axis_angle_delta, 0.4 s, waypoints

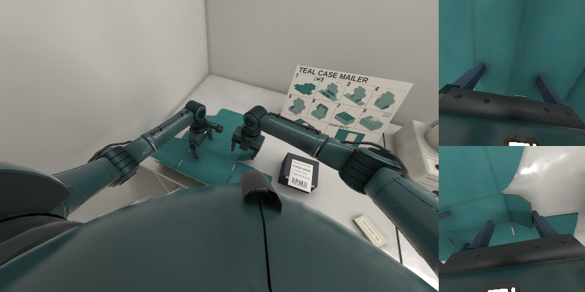R 493 -16 807, 2 8 -100, -27 -96 -8, 79. L 514 161 775, -2 -8 -100, -95 31 0, 110. Base. Head 11 54. Camera 99 12 1378, 58 11 -81, 18 -98 0

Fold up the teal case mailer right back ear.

right position: 1.1 3.9 1.9; rotation: 0.99 -0.15 -0.04 2.0; gripper: 4.0
left position: -0.3 0.1 -1.1; rotation: -0.46 0.04 -0.89 0.6; gripper: 11.0
base: 0.0 0.0 0.0
